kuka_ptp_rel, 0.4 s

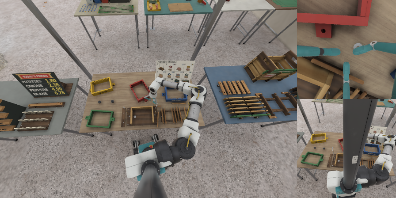R joints 95 45 -111 91 -89 68 -31, 547 -185 17, 1 4 -100, -23 -97 -4, 30, tips 0 -21 167, 19 11 167, -19 11 167. Torso joints 309. Base. Camera 97 -25 1053, 42 -11 -90, -26 -97 0

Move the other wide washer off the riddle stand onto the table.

PTP_REL {A1 0.17, A2 -0.58, A3 0.31, A4 1.00, A5 -0.23, A6 0.37, A7 1.62}
GRIP(30.6)
